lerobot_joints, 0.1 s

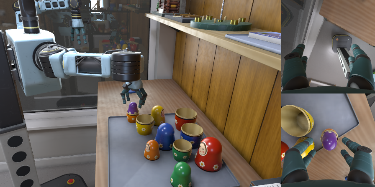R joints 99 60 -108 117 90 -79 -60, 421 -225 114, 0 0 -100, -45 89 0, 71, tips 19 -45 131, 19 42 131, -19 43 131, -19 -43 131. L joints 0 118 23 116 125 -96 124, 363 327 336, 0 0 -100, 0 -100 0, 112, tips 19 66 131, 19 -66 131, -19 -66 131, -19 66 131. Torso joints 706. Base. Camera -102 -1002 588, 53 74 -41, 82 -58 2
{"right_j1.pos": 99.5, "right_j2.pos": 59.9, "right_j3.pos": -108.0, "right_j4.pos": 117.3, "right_j5.pos": 89.6, "right_j6.pos": -78.8, "right_j7.pos": -59.8, "right_grip.pos": 63, "right_thumb_x.pos": 18.7, "right_thumb_y.pos": -44.8, "right_thumb_z.pos": 131.3, "right_index_x.pos": 18.6, "right_index_y.pos": 42.1, "right_index_z.pos": 131.3, "right_middle_x.pos": -18.6, "right_middle_y.pos": 42.7, "right_middle_z.pos": 131.1, "right_ring_x.pos": -18.6, "right_ring_y.pos": -42.7, "right_ring_z.pos": 131.4, "left_j1.pos": -0.4, "left_j2.pos": 117.6, "left_j3.pos": 22.9, "left_j4.pos": 116.0, "left_j5.pos": 124.6, "left_j6.pos": -95.7, "left_j7.pos": 123.7, "left_grip.pos": 100, "left_thumb_x.pos": 18.6, "left_thumb_y.pos": 66.1, "left_thumb_z.pos": 131.1, "left_index_x.pos": 18.6, "left_index_y.pos": -66.1, "left_index_z.pos": 131.0, "left_middle_x.pos": -18.6, "left_middle_y.pos": -66.2, "left_middle_z.pos": 131.0, "left_ring_x.pos": -18.6, "left_ring_y.pos": 66.1, "left_ring_z.pos": 131.0, "t1.pos": 706.3, "forward.pos": 0.0, "left.pos": 0.0, "turn_left.pos": 0.0}

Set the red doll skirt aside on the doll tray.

{"right_j1.pos": 101.9, "right_j2.pos": 61.1, "right_j3.pos": -105.7, "right_j4.pos": 111.3, "right_j5.pos": 93.5, "right_j6.pos": -82.8, "right_j7.pos": -67.3, "right_grip.pos": 95, "right_thumb_x.pos": 18.9, "right_thumb_y.pos": -60.9, "right_thumb_z.pos": 131.3, "right_index_x.pos": 18.6, "right_index_y.pos": 62.2, "right_index_z.pos": 131.0, "right_middle_x.pos": -18.6, "right_middle_y.pos": 61.5, "right_middle_z.pos": 130.8, "right_ring_x.pos": -18.6, "right_ring_y.pos": -61.2, "right_ring_z.pos": 131.3, "left_j1.pos": -0.6, "left_j2.pos": 117.8, "left_j3.pos": 22.9, "left_j4.pos": 115.9, "left_j5.pos": 124.7, "left_j6.pos": -95.6, "left_j7.pos": 123.6, "left_grip.pos": 100, "left_thumb_x.pos": 18.6, "left_thumb_y.pos": 66.1, "left_thumb_z.pos": 131.1, "left_index_x.pos": 18.6, "left_index_y.pos": -66.1, "left_index_z.pos": 131.0, "left_middle_x.pos": -18.6, "left_middle_y.pos": -66.2, "left_middle_z.pos": 131.0, "left_ring_x.pos": -18.6, "left_ring_y.pos": 66.1, "left_ring_z.pos": 131.0, "t1.pos": 706.3, "forward.pos": -0.1, "left.pos": -0.1, "turn_left.pos": 0.0}
